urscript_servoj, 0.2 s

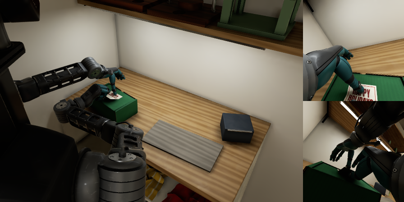R joints 58 -3 -78 63 142 108 -82, 667 -42 116, 65 -54 -54, 33 -44 84, 9, tips 16 29 125, 15 63 125, 6 44 74, -10 40 66. L joints 81 1 -83 44 58 -42 48, 763 -82 105, 13 -29 -95, -97 15 -18, 96, tips 15 14 122, 22 -106 124, 5 -106 126, -12 -107 122. Torso joints 424. Base. Camera -261 -339 778, 80 7 -60, 9 -100 0
servoj([1.0090, -0.0441, -1.3651, 1.1076, 2.4831, 1.8859, -1.4246]) # right
rq_move(231) # right
set_thumb([0.016, 0.029, 0.125]) # right
set_index([0.015, 0.063, 0.125]) # right
set_middle([0.006, 0.044, 0.074]) # right
set_ring([-0.010, 0.040, 0.066]) # right
servoj([1.4063, 0.0133, -1.4554, 0.7694, 1.0180, -0.7289, 0.8346]) # left
rq_move(0) # left
set_thumb([0.015, 0.014, 0.122]) # left
set_index([0.022, -0.106, 0.124]) # left
set_middle([0.005, -0.106, 0.126]) # left
set_ring([-0.012, -0.107, 0.122]) # left
set_torso([0.424])
set_base([0.000, 0.000, 0.0000])

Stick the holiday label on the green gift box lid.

servoj([1.0062, -0.0476, -1.3666, 1.1223, 2.4799, 1.8985, -1.4320]) # right
rq_move(241) # right
set_thumb([0.014, 0.033, 0.124]) # right
set_index([0.016, 0.062, 0.125]) # right
set_ring([-0.010, 0.040, 0.065]) # right
servoj([1.3951, 0.0248, -1.4702, 0.7914, 0.9805, -0.7074, 0.8726]) # left
rq_move(15) # left
set_thumb([0.013, 0.008, 0.124]) # left
set_middle([0.004, -0.106, 0.125]) # left
set_ring([-0.012, -0.106, 0.121]) # left
set_base([0.000, 0.000, -0.0004])
